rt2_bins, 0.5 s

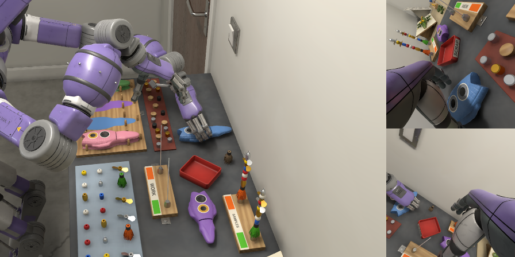R 521 -255 302, 0 0 -100, 100 0 0, 96, tips 15 -12 123, 21 106 124, 4 106 125, -13 107 122. L 679 -91 40, 47 1 -88, -1 100 0, 87, tips 15 4 124, 21 -98 125, 4 -98 125, -12 -99 121. Base. Camera 361 -1292 1088, 19 74 -65, 98 -20 6

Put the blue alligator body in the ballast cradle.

0 128 128 128 128 128 128 0 128 128 128 128 128 128 128 128 128 128 128 128 128 128 112 128 128 128 20 128 128 128 128 128 128 128 128 128 128 128 128 128 128 128
